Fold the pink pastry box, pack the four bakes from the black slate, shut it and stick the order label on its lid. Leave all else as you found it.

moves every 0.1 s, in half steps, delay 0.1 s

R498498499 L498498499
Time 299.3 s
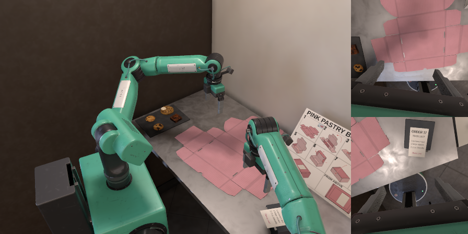C538 R559705421501600500538500408110e565664329 L535706533499600500539500408110e445665553

R498494499 L498494499
R498484499e502488501 L498484499e506486499
R498472496e502474501 L498470496e506470499
R498460496e502462501 L498458496e506460499
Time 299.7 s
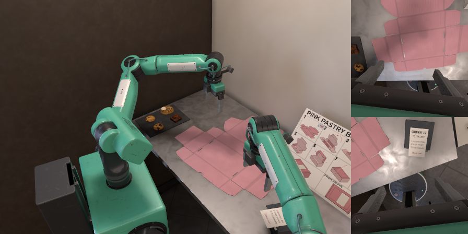C538 R559701421500600500538500408110e565660329 L535703533499600500539500408110e445661553

R497450497e500458503 L497448497e506456499
R498444499e499456504 L498444499e505454497
R498454499e500462503 L500454497e507458498
R498460499e502464501 L500460497e506462499
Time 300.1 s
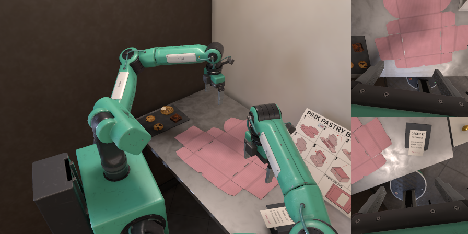C538 R559690421500600500538500408110e565651329 L535692533499600500539500408110e445652553

R500462497e502462501 L500460497e506462499
R498460496e502462501 L497458497e506460499
R497460497e502462501 L497458497e503460500
R497458497e502462501 L497458497e506460499
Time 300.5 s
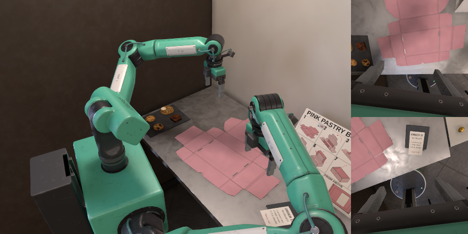C538 R559682421500600500538500408110e565642329 L535683533499600500539500408110e445643553

R498458499e502462501 L498458499e506460499
R500458497e502462501 L500458497e506460499
R500460497e502462501 L500458497e506460499
R497464497e503464503 L498464496e506460499
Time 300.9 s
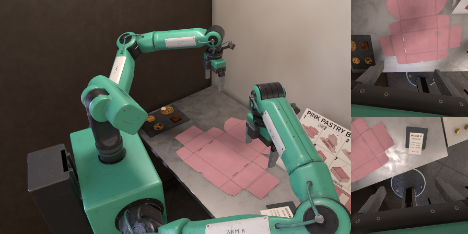C538 R559673421500600500538500408110e565633329 L535674533499600500539500408110e445634553

R497476497e504470501 L497474497e504466501
hold
R500498497
hold
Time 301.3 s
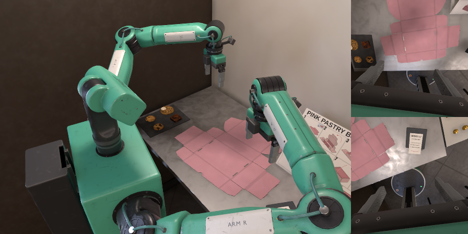C538 R559670421500600500538500408110e565629329 L535671533499600500539500408110e445630554

hold
R497496497
B499500501
B491498511
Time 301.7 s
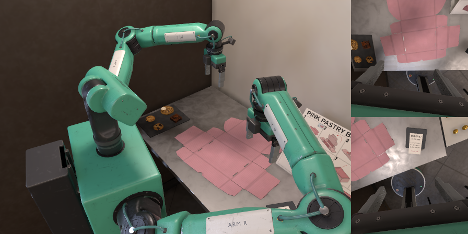C538 R559670421500600500538500408110e565629329 L535671533499600500539500408110e445630554

B478495529
B466493545
B460491552
B461492549
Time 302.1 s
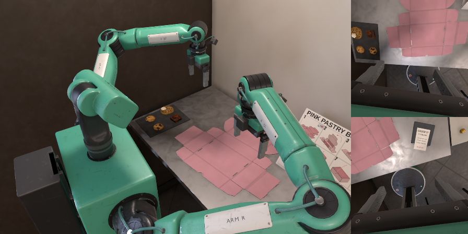C538 R544670428500600500549500413110e561629336 L507671536499600500550500413110e415630546

B470494539
B485497521
hold
hold
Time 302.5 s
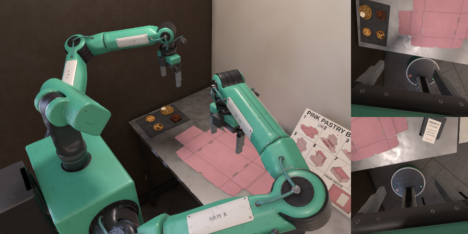C538 R534669430501600500555500417110e559629342 L489671535500600500556500417110e398630539

hold
hold
hold
hold
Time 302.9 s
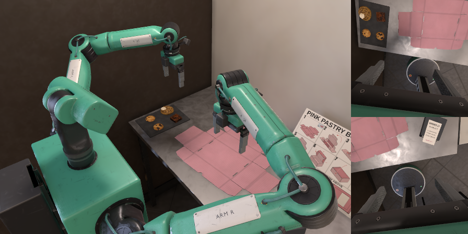C538 R535670431501600500556500417110e559629342 L490671536500600500556500417110e398630539

hold
hold
hold
hold
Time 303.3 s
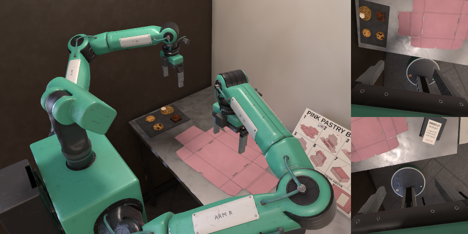C538 R536670431500600500555500417110e559629342 L491671536499600499556500417110e398630539

L497496495
L501500490497500497500
L510502482491498495500
L516504472486496491500
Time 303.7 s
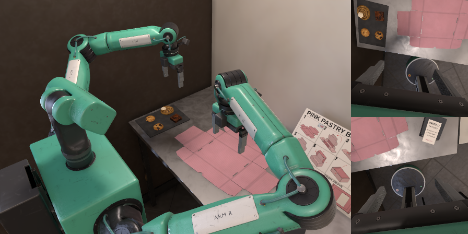C538 R535670431500600500555500417110e559629342 L491671535501600498556498417110e398630539

L519504461482494487500
L523504451476492485500
L526498444469490484500e501514506
L533494436463488482500e499518507
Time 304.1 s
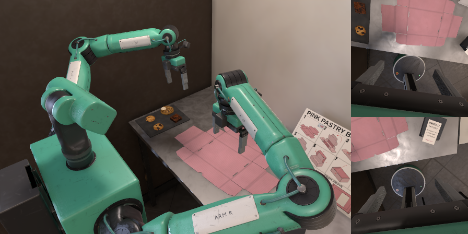C538 R535670431500600500555500417110e559629342 L496673525512597479560476424110e397634541

L536486429457484480500e498524509
L536476423450480479500e497528510
L537464421443478481500
L537448424437474481500
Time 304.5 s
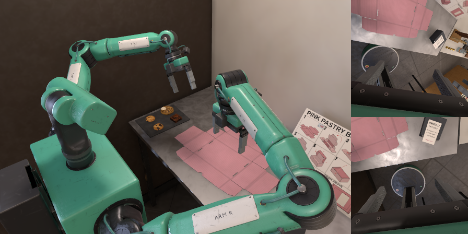C538 R535670431500600500555500417110e559629342 L505668509531580449563443448110e396639543

L536434431432470485500
L535422443425468490500
L533410457419464494500
L531400476413462498500
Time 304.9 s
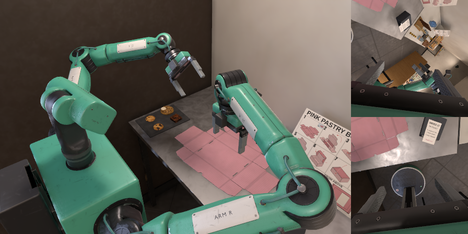C538 R535670431500600500555500417110e559629342 L512654498549547427565424494110e394646544

L527396499409462502500
L524398525404462509500
L521408549399462515500
L518422572395464519500
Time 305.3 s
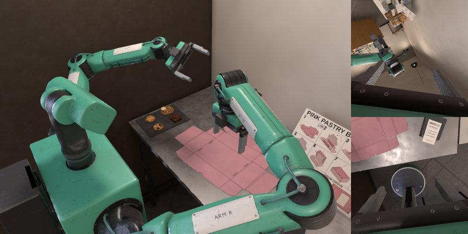C538 R535670431500600500555500417110e559629342 L518633500570498429560447561110e389654546

L516442587389466527500
L521470590383470537500
L527498580379478542500
L532520558382488542500
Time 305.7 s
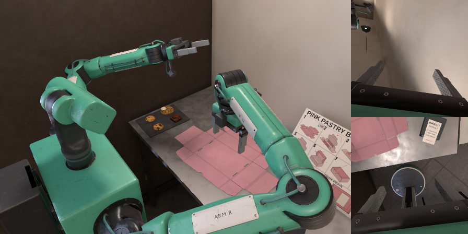C538 R535670431500600500555500417110e559629342 L523623519589470464544528585110e384662546

L533536538384494539500e526544506
L531546526390494535500e532546506
Re502506504 L526554519392494532500e531546503
L519564518395492532500e530544502
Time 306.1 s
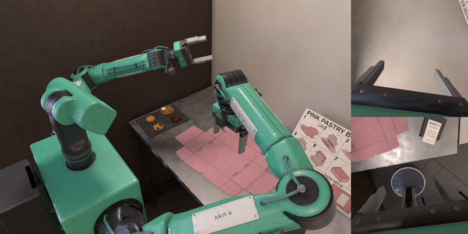C538 R535670431500600500555500417110e559629342 L530632528598480492522593530110e388670547

L510576519396488533500e520542501
L499592526397482536500e514538499
L487604534401472537500e507532498
L473614542411464541500e500524497
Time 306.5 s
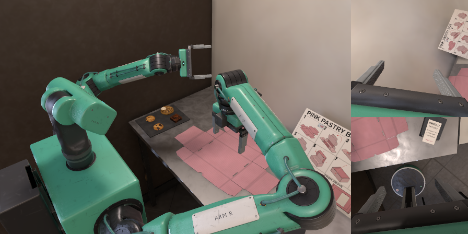C538 R535670431500600500555500417110e559629342 L532651533599507509498588453110e391679547

L457618548422460544500e494516498
L445614548430456543500e488510498
L437606538438454542500e491510498
L430598528444456542500e491508498
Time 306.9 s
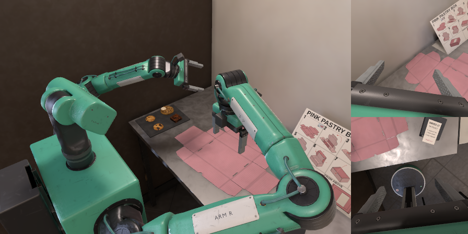C538 R535670431500600500555500417110e559629342 L520680545583552523500540408110e388683546

L424588520451456540500e491508498
L422576513458456538500
L425564505463460534500
L429554501469462531500
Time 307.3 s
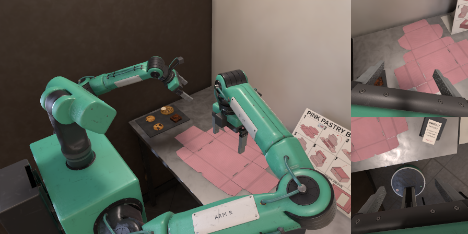C538 R535670431500600500555500417110e559629342 L504698548556580522524510403110e385684546

L433544499474466528500
L437534497478470526500e498508499
L444528495482474524500e503508500
L454522493488478521500e503506500
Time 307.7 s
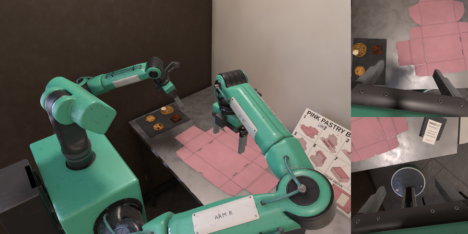C538 R535670431500600500555500417110e559629342 L492706548537591518543501410110e383684545

L461514494490482518500e503504500
L470510493491486514500e503504500
L478506495495490509500
L490500497499494504500
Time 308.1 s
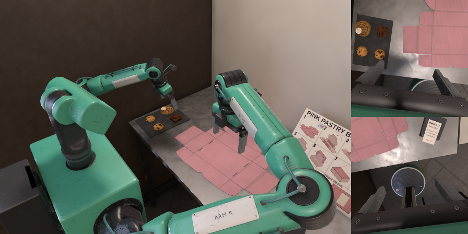C538 R535670431500600500555500417110e559629342 L483710547522596514555500416110e382685545

L497498497499498502500
hold
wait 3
L498496496
L497494495
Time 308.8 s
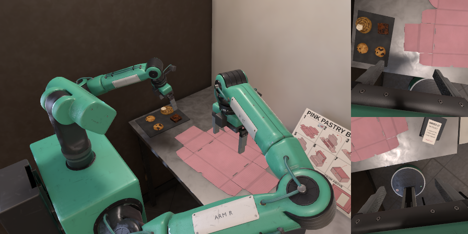C538 R535670431500600500555500417110e559629342 L483710547522597514555500417110e382685545

hold
hold
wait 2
R496500499502502501500
R489504504503504505500
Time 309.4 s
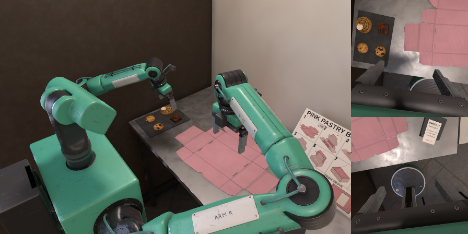C538 R535670431500600500555500417110e559629342 L483709547522597514555500417110e382685545

R483508511504506511500e501502508
R475512518506508515500e499500510
R467512524507512516500e503504513 L500498497
R457514529508516522500e504510517
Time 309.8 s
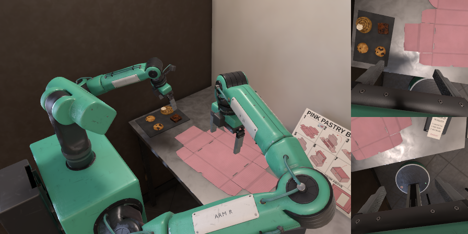C538 R531672435492600504550508414110e559630343 L483709547522597514555500417110e382685545

R451514534508520528500e504510517
R447514539509524533500e504512517
R440512546508528538500e506514518
R435508550507534542500e505516522
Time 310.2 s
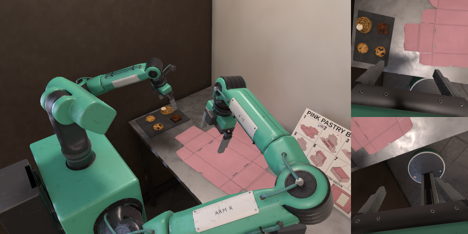C538 R520676444471595513532522408110e560632347 L483710547522597514555500417110e382685545

R433504556506538546500e506518524
R434498560502542551500e507520526
R438492565498546556500e505520528
R443488572494552560500e505522528
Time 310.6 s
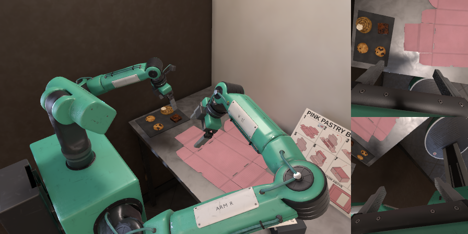C538 R507676455448582525500529404110e561634351 L483709547522597514555500417110e382685545

R451486577489556563500e506524531
R463484581485560568500e506528531
R478486586481564570500e506530531
R496492588477568572500e503530534
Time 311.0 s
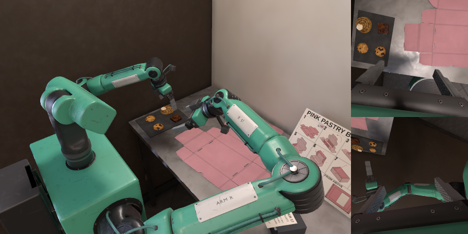C538 R496674475429551548445503416110e562639360 L483710547522597514555500417110e382685545

R514498590473570576500e502530535
R531512588469572578500
R547528584466574578500
R561544577462578580500
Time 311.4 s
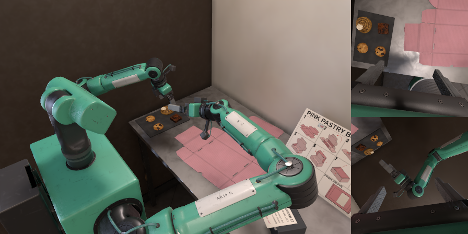C538 R500675495440527576425448459110e562646367 L483709547522597514555500417110e382685545

R574552564458580587500
R575544547459578596500
R563520527465570598500e500520516
R548494514472560599500e499506507
